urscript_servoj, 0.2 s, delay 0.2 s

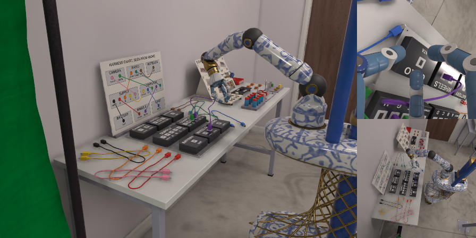R joints -5 50 -27 73 25 102 -124, 475 -28 941, -58 29 -76, -4 92 38, 30, tips 0 -23 147, 20 12 146, -20 12 147. Torso joints 509. Base. Camera -103 1365 1375, 49 -80 -34, -85 -53 0
servoj([-0.0918, 0.8805, -0.4652, 1.2826, 0.4308, 1.7731, -2.1657])
rq_move(201)
set_thumb([0.000, -0.023, 0.147])
set_index([0.020, 0.012, 0.146])
set_middle([-0.020, 0.012, 0.147])
set_torso([0.509])
set_base([0.000, 0.000, 0.0000])

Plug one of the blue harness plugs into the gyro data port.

servoj([0.0096, 1.1676, -0.4044, 1.0841, 0.4640, 1.9144, -2.0856])
rq_move(200)
set_thumb([0.000, -0.024, 0.147])
set_index([0.020, 0.012, 0.147])
set_base([0.000, 0.000, -0.0001])
